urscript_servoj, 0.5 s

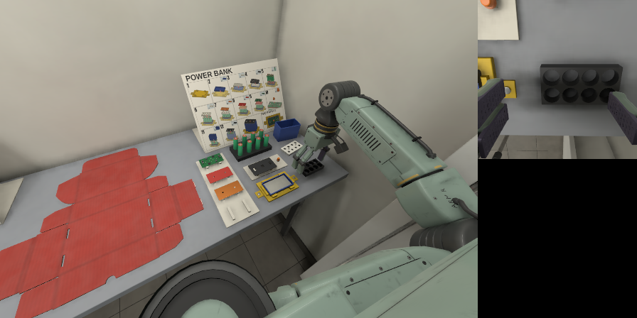R joints 105 96 -79 98 99 -101 -10, 516 -418 47, -1 1 -100, 9 -100 -1, 99. Torso joints 559. Base. Head -22 46. Camera 231 -31 490, 64 -26 -72, -38 -93 0
servoj([1.8273, 1.6813, -1.3718, 1.7153, 1.7195, -1.7579, -0.1772])
rq_move(46)
set_torso([0.559])
set_base([0.000, 0.000, 0.0000])
set_head([-0.3890, 0.7995])

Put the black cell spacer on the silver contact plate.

servoj([1.8073, 1.6591, -1.3935, 1.6408, 1.6721, -1.7446, -0.2398])
set_head([-0.3872, 0.7996])
